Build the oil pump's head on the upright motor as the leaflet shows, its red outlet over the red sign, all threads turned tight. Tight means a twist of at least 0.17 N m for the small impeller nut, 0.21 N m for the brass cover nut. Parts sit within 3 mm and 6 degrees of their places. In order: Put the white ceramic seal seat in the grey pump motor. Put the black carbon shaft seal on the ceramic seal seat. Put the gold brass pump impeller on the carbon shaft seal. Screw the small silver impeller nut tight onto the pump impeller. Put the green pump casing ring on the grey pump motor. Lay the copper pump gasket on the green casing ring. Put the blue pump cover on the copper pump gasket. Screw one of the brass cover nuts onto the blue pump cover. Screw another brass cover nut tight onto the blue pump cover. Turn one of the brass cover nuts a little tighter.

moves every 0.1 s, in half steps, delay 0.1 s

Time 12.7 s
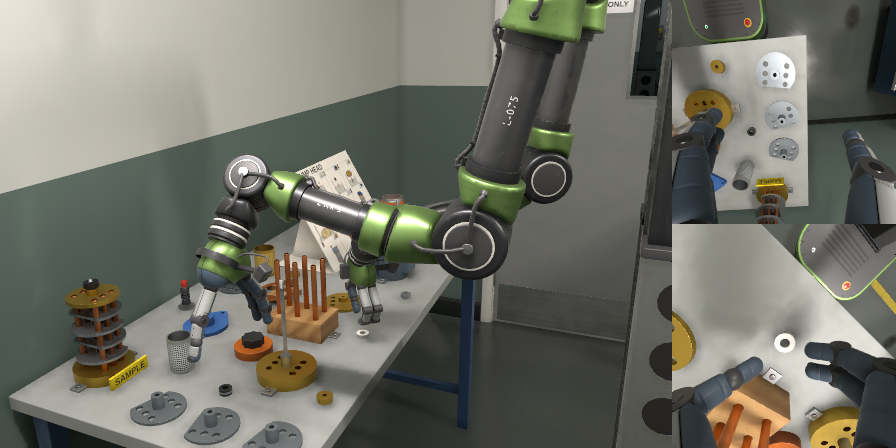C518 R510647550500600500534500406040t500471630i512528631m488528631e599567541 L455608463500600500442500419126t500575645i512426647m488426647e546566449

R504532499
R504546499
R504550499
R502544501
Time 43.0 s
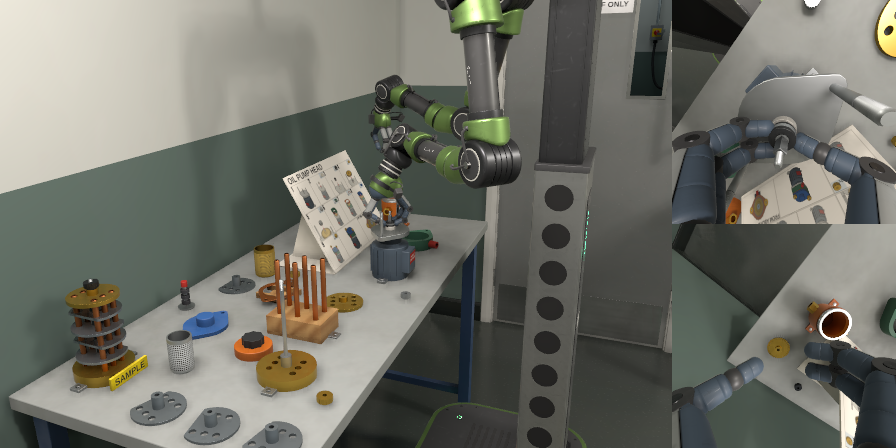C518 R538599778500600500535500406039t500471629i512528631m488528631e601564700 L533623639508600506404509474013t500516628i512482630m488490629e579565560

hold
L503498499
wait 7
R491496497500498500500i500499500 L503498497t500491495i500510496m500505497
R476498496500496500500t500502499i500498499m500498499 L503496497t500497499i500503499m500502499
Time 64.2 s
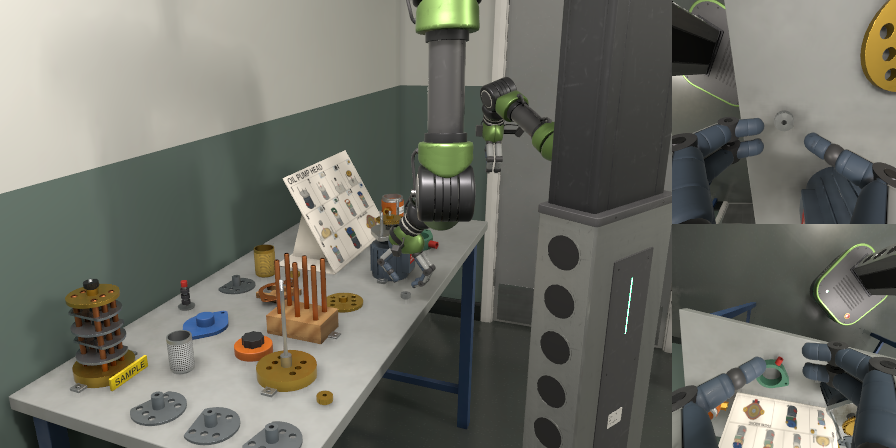C518 R608595672500600500490500401034t500474629i512525630m488525631e641567581 L540649598500600500414500550039t500529630i512473631m488473631e546566508

L499542497
L501532498
L501518498
hold
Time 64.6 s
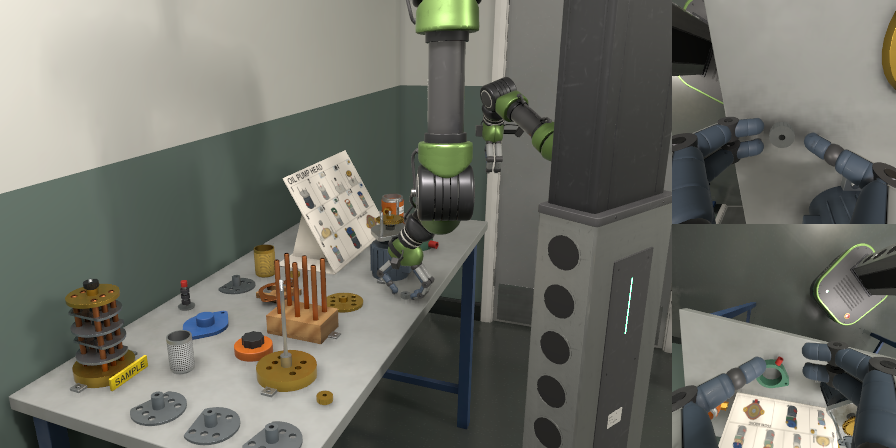C518 R608595673500600500490500401034t500474629i512525630m488525631e641567581 L539657598500600500414500550039t500529630i512473631m488473631e547567511

hold
hold
Lt500495500i500505500m500505500
hold
Lt500495500i500505500m500505500
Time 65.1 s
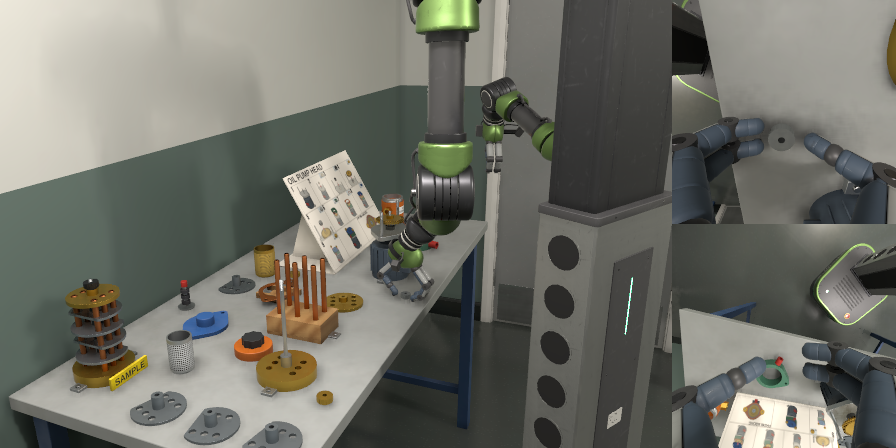C518 R608595672500600500490500401034t500474629i512525630m488525631e641567581 L539658599500600500413500550037t500528629i512474631m488474631e547567511

Lt500495500i500505500m500505500
Lt500495500i500505500m500505500
Lt500495500i500505500m500505500
Lt500496501i500505500m500505500
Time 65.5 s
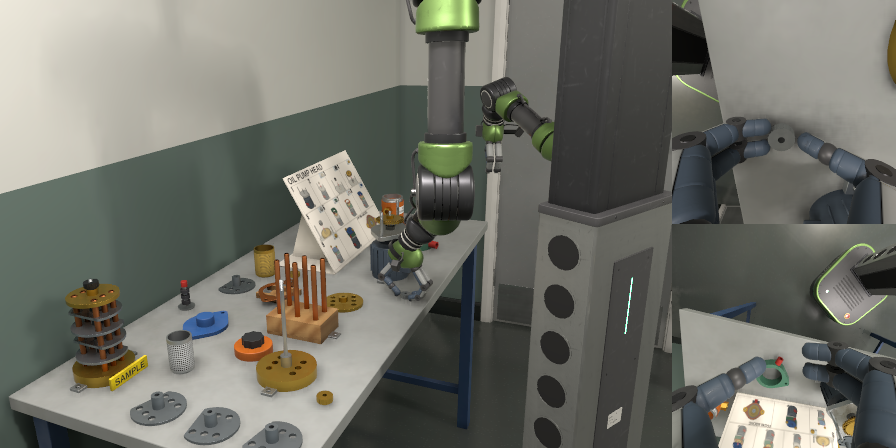C518 R608595673500600500490500401034t500474629i512525630m488525631e641567581 L539658599500600500414500550024t500521629i512480631m488480631e547567511

Lt500496501i500505500m500505500
Lt500501500i500500499m500505500
Lt500499499i500502498m500501499
Lt500497498i500503498m500501498
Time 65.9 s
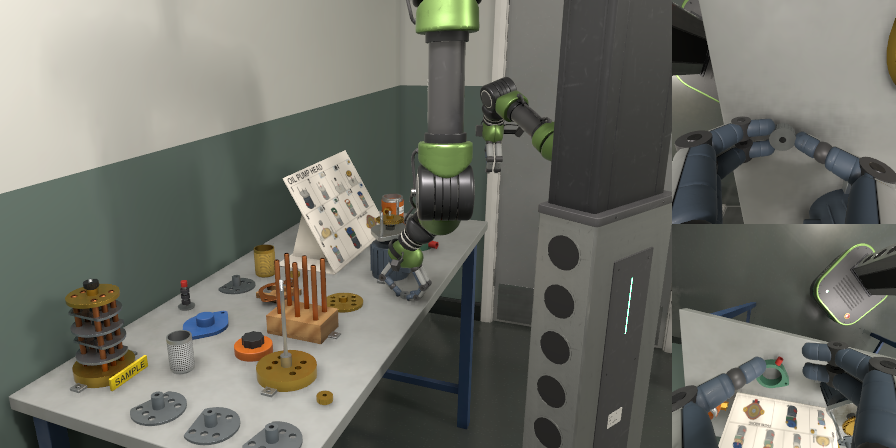C518 R608595673500600500490500401034t500474629i512525630m488525631e641567581 L539658599500600500414500550017t500518630i512483632m488485631e547567511

Lt500494497i500505498m500502498
L501494498t500495498
L501484498t500497499i500503499m500502499
L500466500
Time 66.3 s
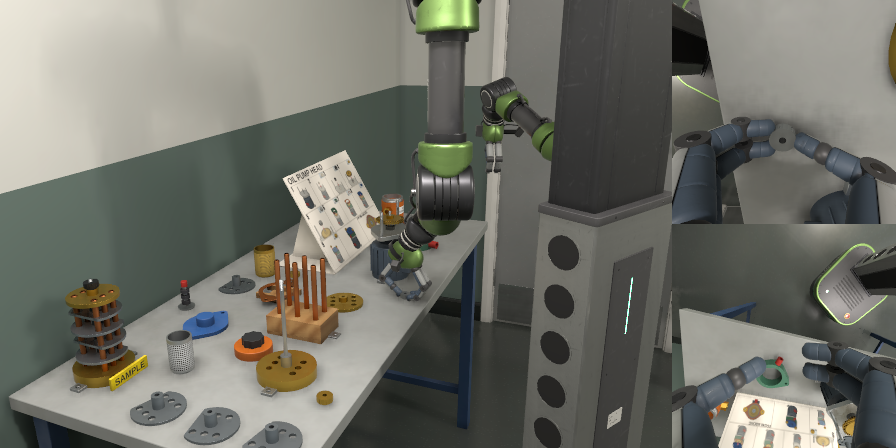C518 R608595673500600500490500401034t500474629i512525630m488525631e641567581 L539658599500600500414500550016t500517628i512483631m488485630e547567511

L497448503500496500500i500504499
L495424509500492500500
L491402514501488498500
L489382520501484498500
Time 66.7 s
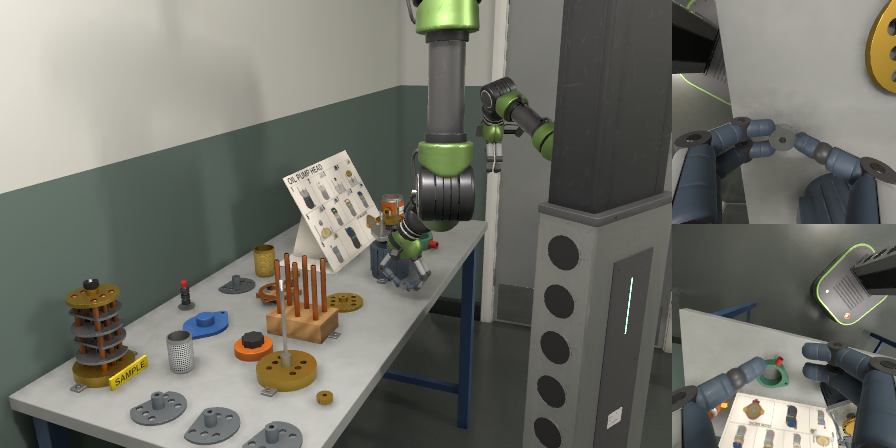C518 R608595672500600500490500401034t500474629i512525630m488525631e641567581 L539650599500600500413500548016t500518629i512483631m488485630e547566509

L488372523499480497500t500496498i500504498
L490368530498480499500t500495498i500505498m500503499
L490370537498480499500
L492374550498480499500
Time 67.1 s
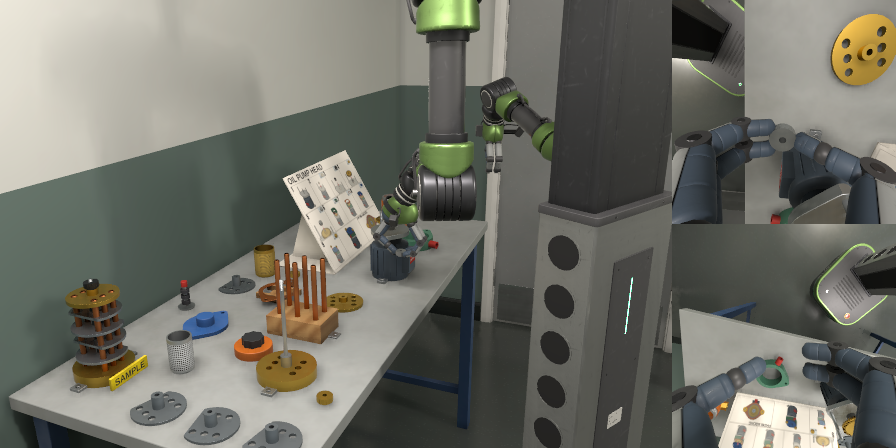C518 R608595672500600500490500401034t500474629i512525630m488525631e641567581 L537628604501600500408501539016t500517629i512483631m488485630e547567511

L493380561498482499500
L495400580498484499500
L496430602501486498500
L493466609501486498500
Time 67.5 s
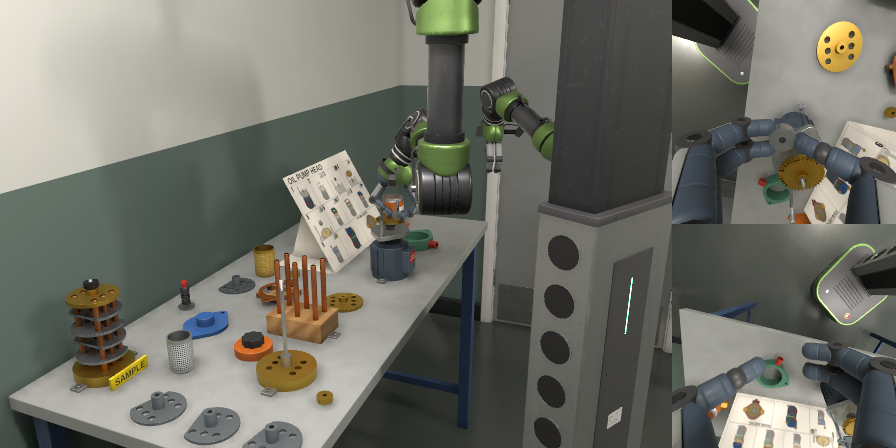C518 R608595673500600500490500401034t500474629i512525630m488525631e641567581 L535607614502600500404502528016t500517629i512483631m488485630e548568525

L491496604500488500500
L489514585500490500500t500497499i500504498m500502499
L490518562500492500500i500505498
L492512537t500496498
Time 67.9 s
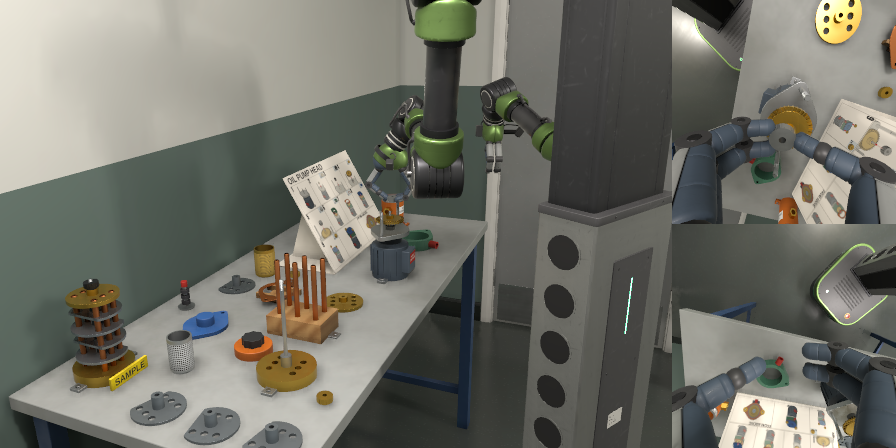C518 R608596673500600500490500401034t500474629i512525630m488525631e641567581 L534604633502600499402503521016t500517629i512483631m488485630e548565545

Lt500495498m500503499
L499500504t500497499i500504498m500502500
hold
Lm500502499
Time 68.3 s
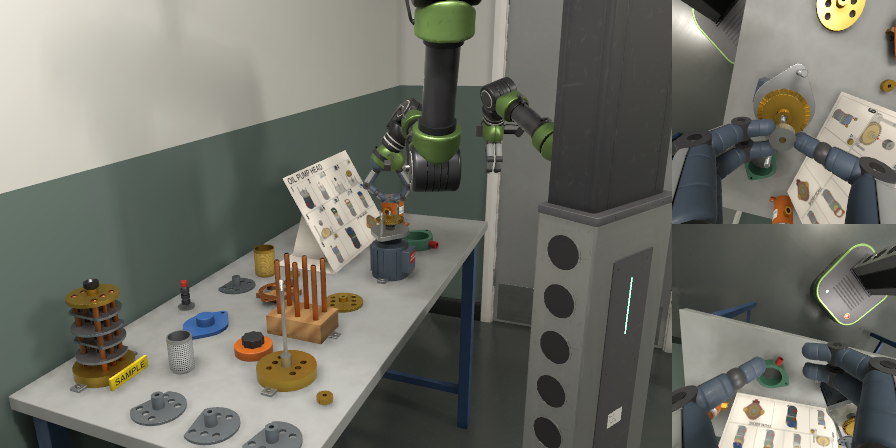C518 R608595673500600500490500401034t500474629i512525630m488525631e641567581 L533606638503600499402503519016t500517629i512483631m488485630e548564550

hold
L501506498502500501500
L501518496504500501500
L501530496
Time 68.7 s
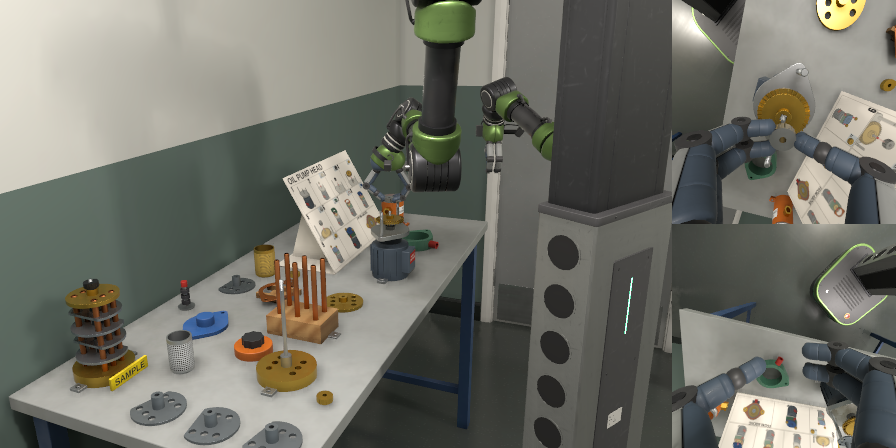C518 R608595673500600500490500401034t500474629i512525630m488525631e641567581 L533606638503600500402503519016t500518629i512483631m488485630e548564550

L501538496
L501536496502500501500
L501528498
L501518498502508501500
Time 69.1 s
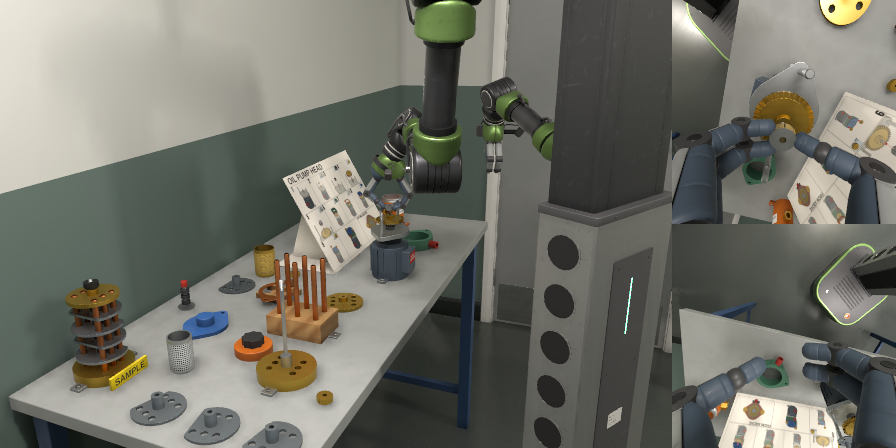C518 R608595673500600500490500401034t500474629i512525630m488525631e641567581 L533612638502600501402502519016t500518629i512483631m488485630e548564548

L501508498502522501500
L501502496502540501500
L499502496502556501500t500496498
L499502496502566501500t500495497i500505498
